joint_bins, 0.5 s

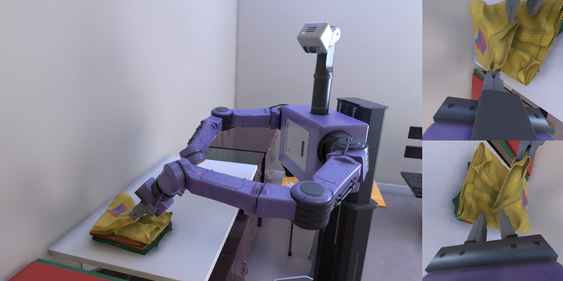R joints 92 10 79 78 40 60 -35, 649 80 79, 64 27 -72, 72 10 68, 29. L joints 79 48 103 84 -88 -58 -65, 703 202 123, 62 -34 -71, -64 32 -71, 4. Torso joints 669. Base. Camera 607 1042 610, -14 -94 -30, -99 15 0

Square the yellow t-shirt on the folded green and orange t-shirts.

128 128 128 128 128 128 128 79 132 133 129 135 124 137 130 9 128 128 128 128
